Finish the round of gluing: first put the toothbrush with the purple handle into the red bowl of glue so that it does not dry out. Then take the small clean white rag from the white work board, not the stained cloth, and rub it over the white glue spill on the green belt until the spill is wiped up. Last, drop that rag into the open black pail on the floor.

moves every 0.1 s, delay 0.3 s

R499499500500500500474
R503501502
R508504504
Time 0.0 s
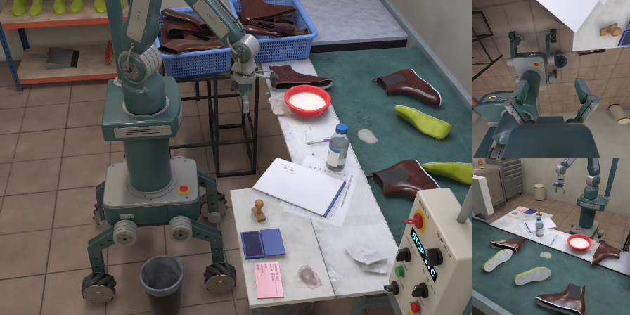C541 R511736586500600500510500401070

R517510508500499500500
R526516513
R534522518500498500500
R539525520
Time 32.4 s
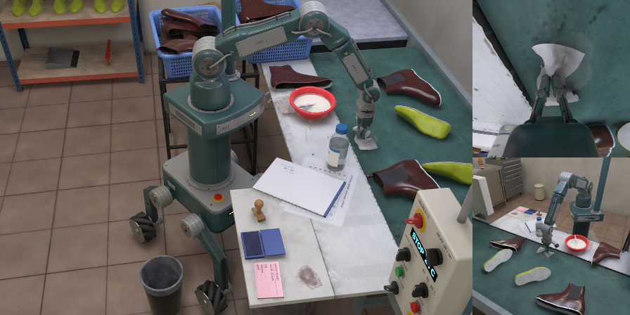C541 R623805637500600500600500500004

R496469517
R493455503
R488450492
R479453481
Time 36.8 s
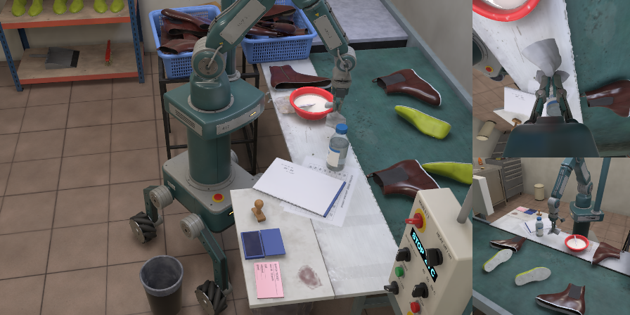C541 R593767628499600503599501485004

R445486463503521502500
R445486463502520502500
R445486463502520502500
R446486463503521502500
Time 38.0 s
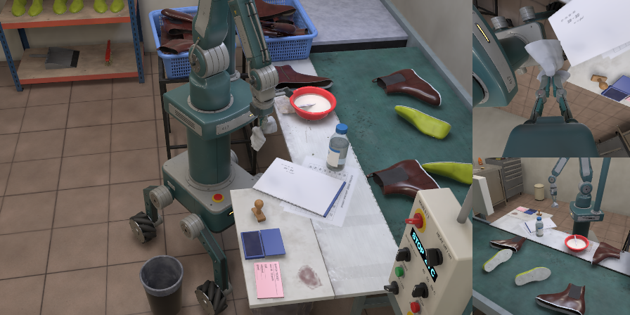C541 R523751581502599516549513414004

R438503475503522503500
R437507478503524503500
R436512483503525503500
R436517487504525503500
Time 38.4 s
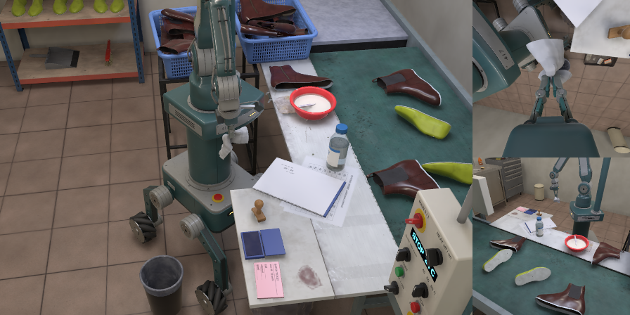C541 R497751568505598519520518404004

R438524493504525503500
R440530496503525503500
R444536498503524503500
R449541499503523503500
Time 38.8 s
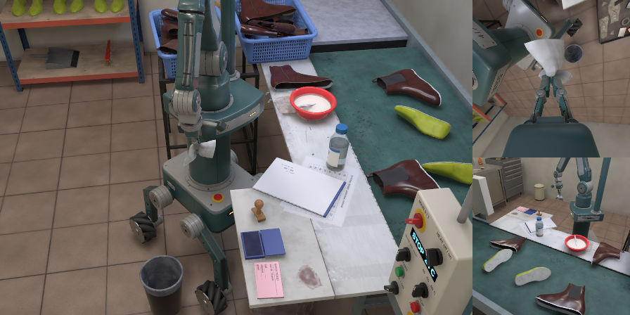C541 R470757561510597522484524404004

R456548500503519502500
R462553500502514502500
R469558499
R476561499500502501500
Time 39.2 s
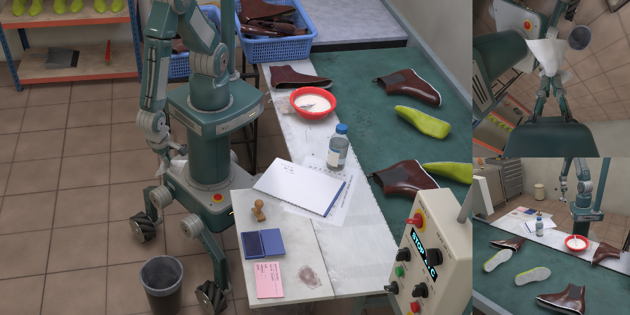C541 R447774561515596523451527417004

R483564499
R489565499
R494565499
R496566499
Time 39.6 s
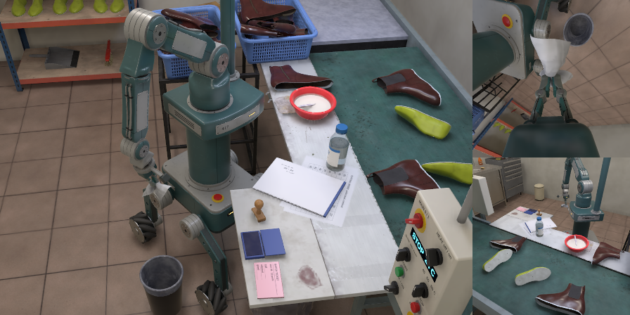C541 R435800560516596523443528423004

R497566499
R498565499
R498565499
R498565499
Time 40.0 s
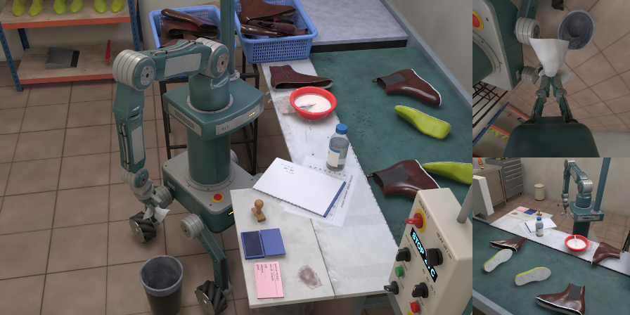C541 R432829560516596523443528423004

R498565499
R498565499
R498565499
R498563499
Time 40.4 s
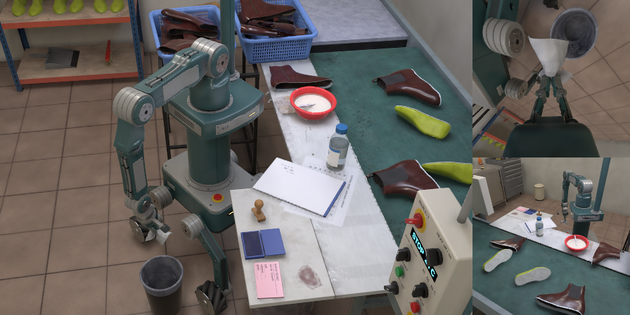C541 R431858559516596523443528423004

R498555499
R498545499
R499530499
R500518500
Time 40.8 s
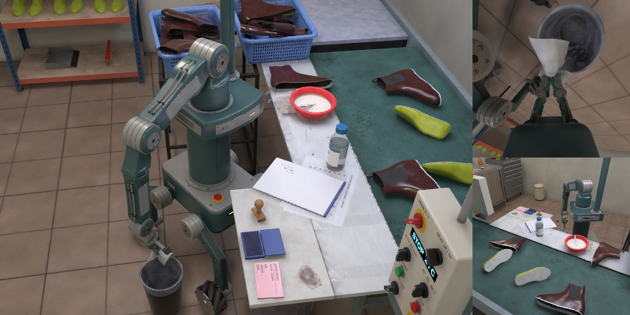C541 R430886559516596523443528423004

R500507500
R500501500
hold
hold
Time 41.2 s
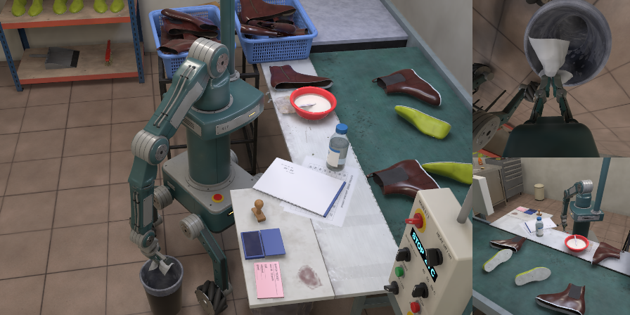C541 R430898559516596523443528422004

hold
hold
hold
R501499500
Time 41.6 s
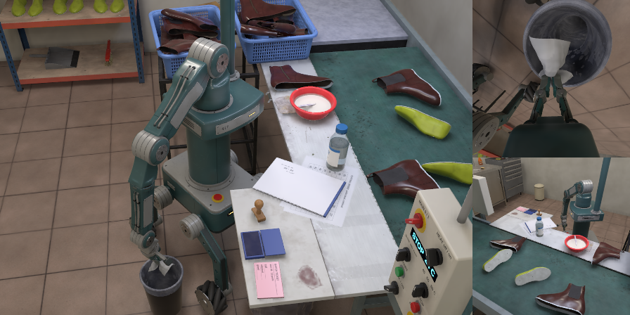C541 R430899559516596523443528422004

hold
hold
R500498500
hold
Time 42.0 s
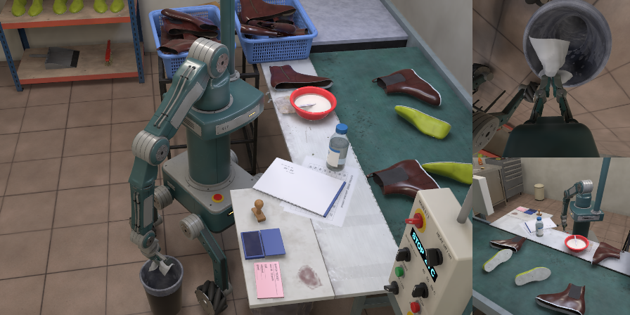C541 R430899559516596523443528422004

R500498500500500500540
R500499501500500500540
R500499500500500500540
R500498500500500500540
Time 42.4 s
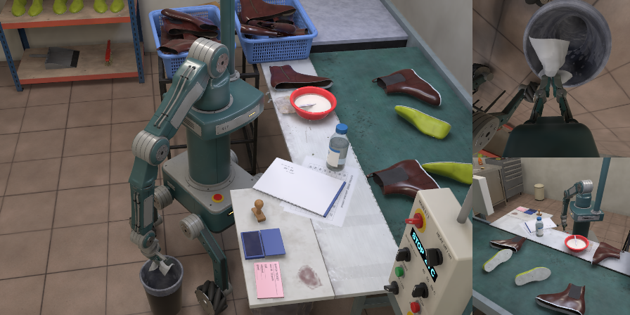C541 R430898559516596523443528422004

R500498500500500500536
hold
hold
hold
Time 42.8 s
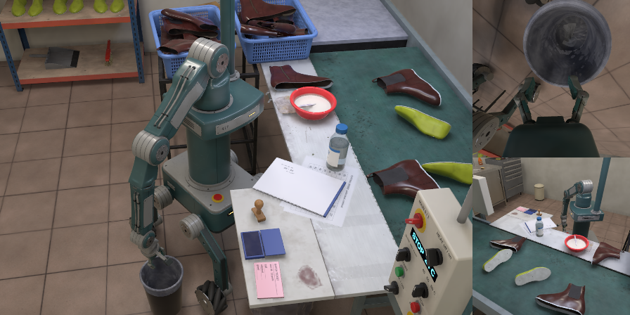C541 R430898559516596523444528422060

hold
hold
R500498501
R500493501
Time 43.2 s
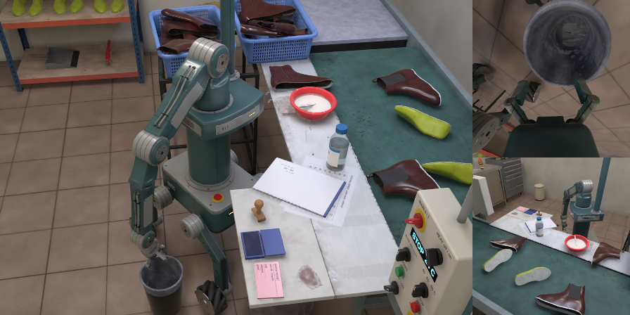C541 R430898559516596523444528422070

R500487500
R501477500
R501467500
R500459500
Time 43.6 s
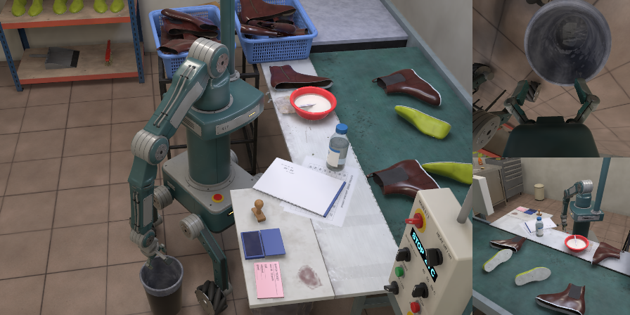C541 R430897559516596523443528422070

R500456501
R500458501
R500465501
R501476501
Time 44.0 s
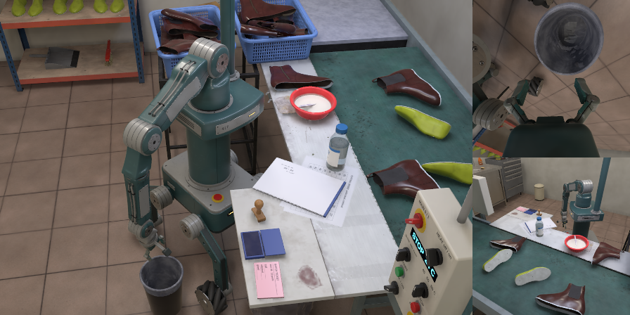C541 R430882559516596523443528422070

R501486500
R500493500
hold
hold
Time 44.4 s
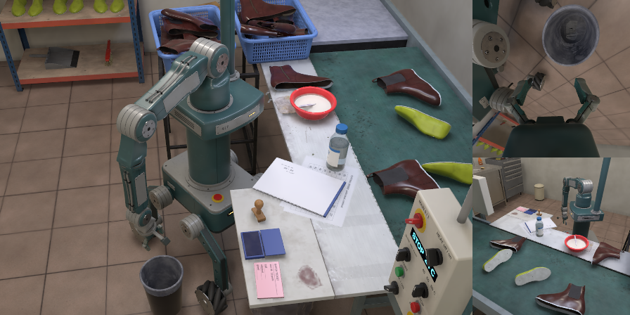C541 R430869559516596523443528422070

hold
hold
hold
hold
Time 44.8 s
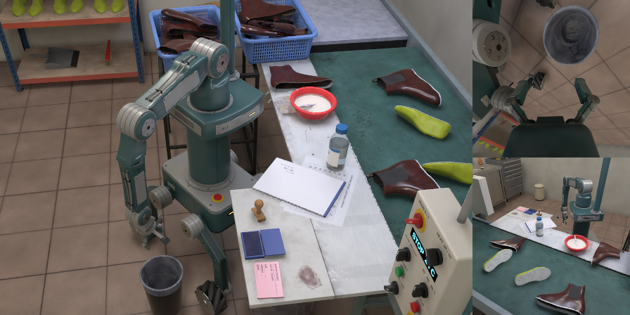C541 R430868559516596523444528422070

hold
hold
hold
hold
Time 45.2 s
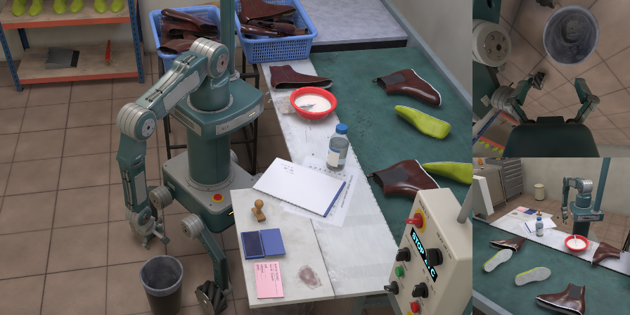C541 R430869559516596523444528422070

hold
hold
hold
hold
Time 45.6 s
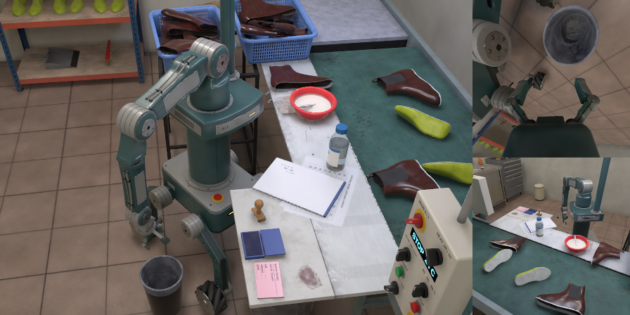C541 R430869559516596523444528422070

hold
hold
hold
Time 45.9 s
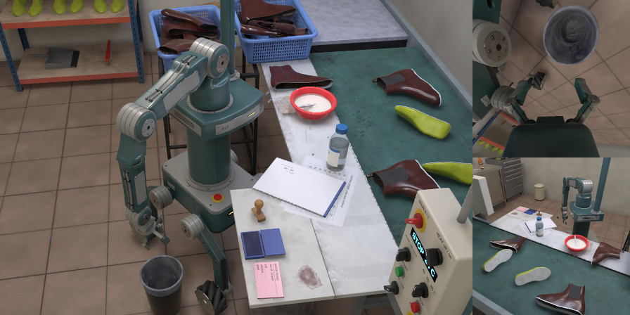C541 R430869559516596523444528422070

hold
hold
hold
hold
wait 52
done
